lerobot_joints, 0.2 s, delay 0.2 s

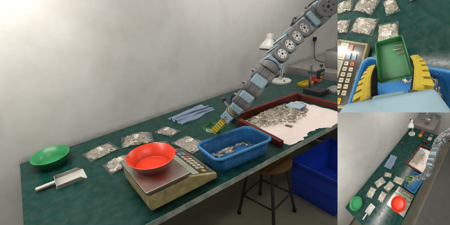R joints -125 17 -28 -2 -80 -21 -77, -504 209 888, -22 59 -78, 95 32 -3, 76. Torso joints 447. Base. Camera -1266 -761 1503, 42 83 -37, 86 -49 -13
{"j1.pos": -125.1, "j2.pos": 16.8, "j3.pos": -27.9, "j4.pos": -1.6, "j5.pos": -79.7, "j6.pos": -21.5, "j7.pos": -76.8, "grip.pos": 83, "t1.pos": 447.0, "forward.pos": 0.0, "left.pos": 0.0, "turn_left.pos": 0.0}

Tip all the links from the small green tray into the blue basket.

{"j1.pos": -125.2, "j2.pos": 16.8, "j3.pos": -28.1, "j4.pos": -1.7, "j5.pos": -79.7, "j6.pos": -21.3, "j7.pos": -76.6, "grip.pos": 72, "t1.pos": 447.0, "forward.pos": 0.1, "left.pos": -0.1, "turn_left.pos": 0.0}
